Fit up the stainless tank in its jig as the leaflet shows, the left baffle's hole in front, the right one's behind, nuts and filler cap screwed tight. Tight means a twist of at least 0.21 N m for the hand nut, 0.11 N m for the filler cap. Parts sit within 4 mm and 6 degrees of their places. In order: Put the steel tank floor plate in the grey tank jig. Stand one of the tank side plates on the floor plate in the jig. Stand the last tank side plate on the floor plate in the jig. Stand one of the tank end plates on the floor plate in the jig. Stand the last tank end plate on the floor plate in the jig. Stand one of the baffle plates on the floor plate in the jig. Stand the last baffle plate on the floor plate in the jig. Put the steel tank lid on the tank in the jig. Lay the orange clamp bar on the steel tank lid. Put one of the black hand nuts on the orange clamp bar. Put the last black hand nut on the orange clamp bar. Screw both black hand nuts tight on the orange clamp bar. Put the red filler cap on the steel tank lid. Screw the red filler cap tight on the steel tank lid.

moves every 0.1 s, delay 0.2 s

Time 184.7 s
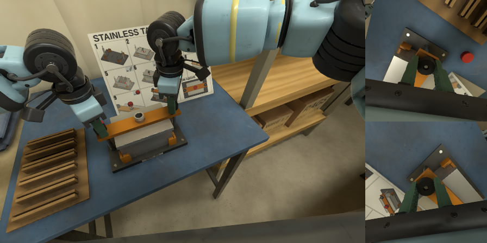C549 R494588340499600500487500401030e562521307 L444589317499600501434499575030e380539275 E495550

R501500501500499500510 L500500500500499500510
L500500500500500500500
hold
R500500499500495500500 L500500500500495500500
R500500499500475500500 L500500500500475500500
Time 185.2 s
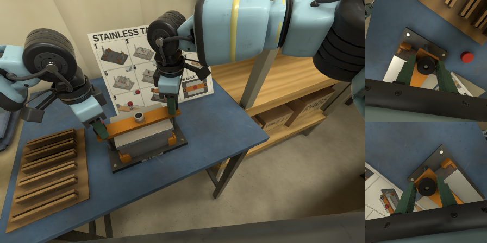C549 R494588340499600500488500401040e562521307 L444589317499600500434499575040e380539275 E495550

R500500500500455500500 L500500500500455500500
R500500500500447500500 L500500500500447500500
R499500500500446500500 L500500500500446500500e500496500
R499500500500445500500e500504501 L500500500500445500500
R500501500500445500500 L500499500500445500500
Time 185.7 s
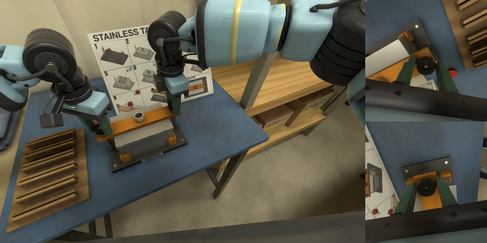C549 R494588340499600500551500414040e563523308 L444589317499600500402499519040e380539275 E495550

R500500500500445500500 L500500500500445500500
R500501500500445500500 L500501500500445500500
R500500500500445500500 L500500500500445500500
R500500500500445500500 L500500500500445500500e500497500
R500500500500445500500 L500500500500445500500
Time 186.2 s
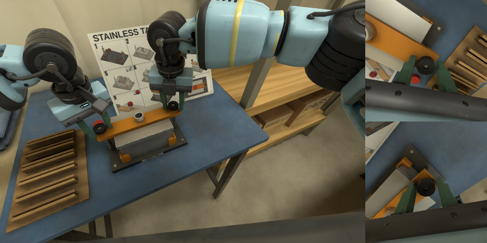C549 R494588340500600500600500500040e564526308 L444589317499600501433499425040e380538275 E495550

R500499500500445500500 L500500500500445500500
R500500500500445500500 L500500500500445499500
R500500500500445500500e500502500 L500500500500446500500e500496500
R500500500500445500500 L500500500500445500500
R500500500500445500500 L501499501500445500500
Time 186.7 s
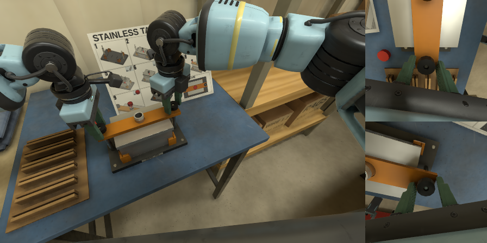C549 R494588340500600500552500586040e564530309 L444589317499600500529500404040e380538274 E495550

R500501500500446500500 L500500500500445500500
R500500500500445500500 L500500500500445500500e499496499
R500500500500445500500 L500500500500445500500
R500500500500445500500 L500500500500445500500
R500499500500445500500 L500500500500445500500
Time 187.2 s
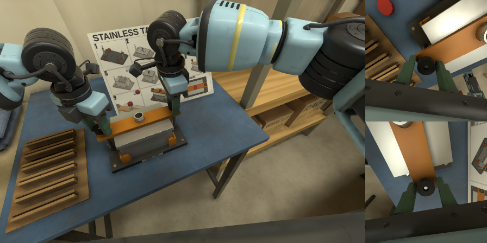C549 R494588340500600500453500588040e564531309 L444588317499600500597501476040e380536274 E495550

R500500500500445500500e499500500 L500500500500445500500e500496500
R500500500500445500500 L500500500500445500500
R500500500500446500500 L500500500499446500500
R500501500500445499500 L500501500499446500500
R500500501500445500500 L500500500500445500500e502496501
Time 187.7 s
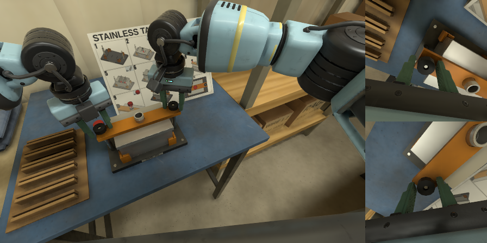C549 R494588340499600500400499506040e565533309 L444588317499600501571500571040e380535274 E495550

R500500500500445500500 L500500500500445500500
R500500500500450500500 L500499500500450500500
R499500499500470500500 L500500500500470500500
hold
R500500500 L500500500500499500500
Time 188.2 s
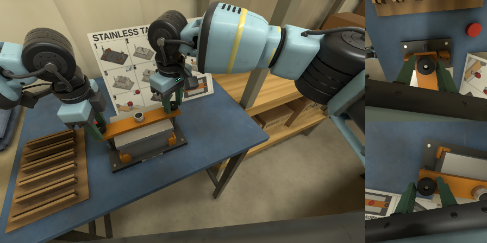C549 R494588340499600500438499422040e565535309 L444588317499600501483499599040e380534274 E495550

R500500500500500500460 L500500500499500500460
hold
hold
R500500500
R500500500500506500500 L500500500501505500500
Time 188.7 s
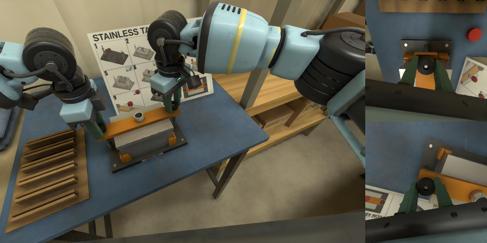C549 R494588340499600500440499420031e565535309 L444588317499600500480500598030e380534274 E495550

R500500500500525500500 L500500500501525500500
R500500500500544500500 L500500500500545500500e500500500
R500500500500553500500 L500500500500553500500
R500500500500555500500e498494500 L500500500500555500500
R500500500500555500500 L500500500500555500500
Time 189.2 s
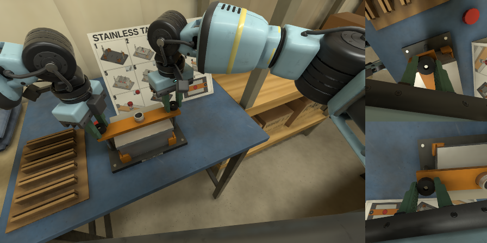C549 R494588340499600500411499454031e565535309 L444588317499600500525500597030e380534274 E495550

R500500500500555500500 L500500500500555500500e500501500
R500500500500555500500 L500500500500555500500
R500500500500555500500 L500500500500555500500
R500500500500555500500 L500500500500555500500
R500500500500555500500 L500500500500555500500e500499500
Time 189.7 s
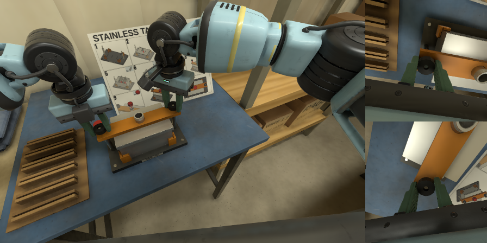C549 R494588340500600500415499552031e564533309 L444589317499600500596501529030e380535275 E495550

R500500500500555500500 L500500500500555499500
R500500500500555500500 L500500500500555499500
R500500500500555500500e500494499 L500500500500555499500
R500500500500555500500 L500500500500555499500
R500500501500555500500 L500500500500555499500e500501500
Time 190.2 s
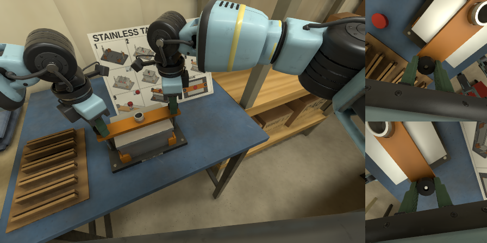C549 R494588340500600500501500600031e564531309 L444589317499600500574501433030e380536275 E495550

R500500501500555500500 L500500500500555499500
R500500501500554500500 L500500500500554499500
R500500501500555500500 L500500500500555500500e500500500
R500500501500555500500e498493499 L500500500500555500500
R500500501500555500500 L500500500500555500500
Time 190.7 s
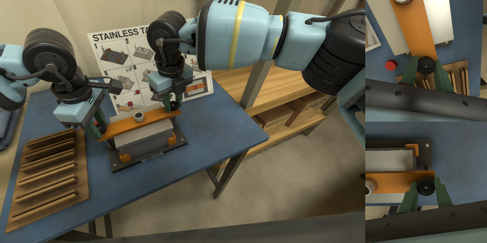C549 R494588340500600500586500551031e564529309 L444589317499600501481500402030e380538275 E495550

R500500501500555500500 L500500500500555500500
R500500501500555500500 L500500500500555500500
R500500501500555500500 L500501500500555500500e500500500
R500500501500555500500 L500501500500555500500
R500501501500555500500 L499501500500555500500
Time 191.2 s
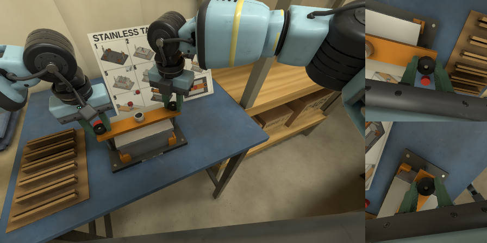C549 R494588340499600499588500453031e563526308 L444589317499600501406499466030e380539275 E495550

R501501501500555500500e498490498 L499501500500555500500
R501501501500555500500 L499501500500555500500
R501501501500550499500 L500501500500550500500e500499500
R501501501500530499500 L500501500500530500500
hold
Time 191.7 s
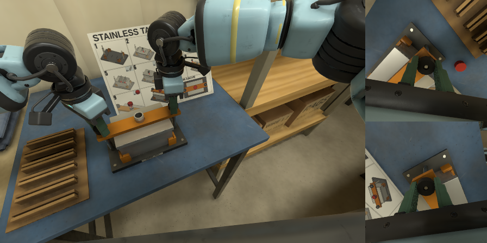C549 R493588340499600500507500400031e563522307 L444589317499600500422499562030e380539275 E495550

hold
R501500501500500500514 L499500500500500500515
R501500501500500500510 L499500500500500500510
hold
hold
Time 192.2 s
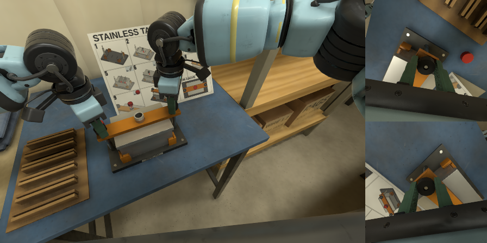C549 R494588340499600500489500401039e562521307 L444589317499600500434499575039e380539275 E495550

hold
R499500499500486500500 L501500500500486500500
R500501500500466500500 L500500500500466500500
R500501500500453500500 L500500500500453500500
R500500500500450500500 L500500500500450500500
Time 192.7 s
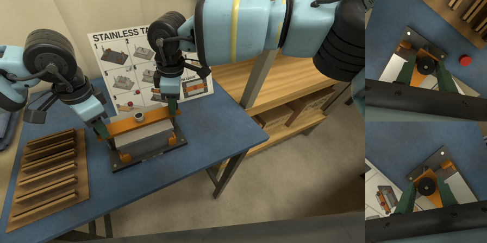C549 R494588340499600500504500400041e562521307 L444589317499600500423499564040e380539275 E495550

R500500500500450500500 L500500500500450500500e500497500
R500500500500449500500 L500500500500449500500
R500500500500449500500 L500500500500449500500
R500500500500449500500 L500501500500449500500
R500500500500449500500 L500501500500449500500e499497499
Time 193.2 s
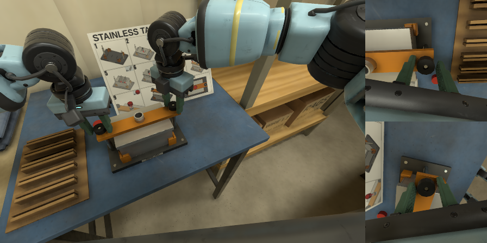C549 R494588340499600499583500444041e563525308 L444589317499600501403499476040e380538275 E495550

R499500500500449500500 L500500500500449500500
R500500500500450500500 L500500500500449500500
R500500500500450500500 L501500500500450500500
R500500500500449501500 L500500500500449500500e499497499
R500501500500449500500 L500500500500449500500
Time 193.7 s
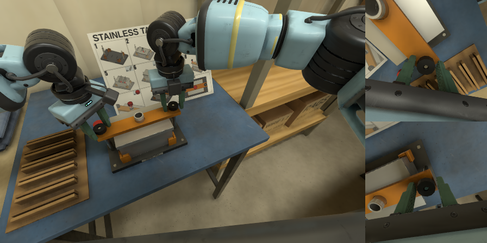C549 R494588340500600499594500535041e564528309 L444589317499600500464500407040e380538275 E495550

R500500500500449500500e500501500 L500500500500449500500
R500500500500449500500 L500500500500449500500
R500500500500449500500 L500500501500449500500
R500501500500450500500 L500500500500450500500
R500500500500449500500 L500500500500450500500e499497499
